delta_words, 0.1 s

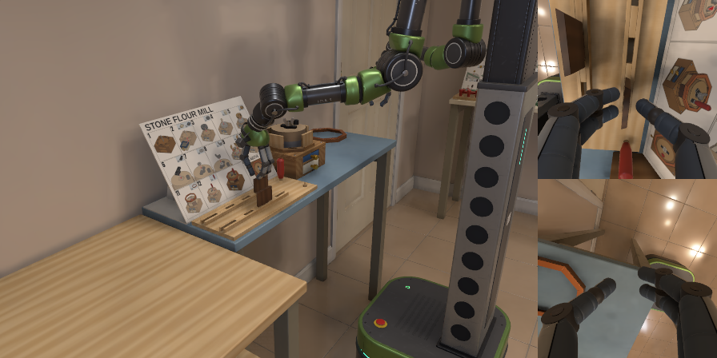R 450 425 1862, 0 100 0, 96 0 -26, 26, tips 0 -22 146, 12 20 147, -12 21 147. L -53 480 1226, 0 100 0, -79 0 61, 19, tips 0 19 146, 12 -17 147, -12 -17 147. Base. Camera 1387, -1 38 92, 100 3 0

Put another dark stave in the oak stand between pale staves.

R right 0 open 1t500499500i500500500m500501500 L down 17 close 10t500495500i500506500m500506500 B500500500
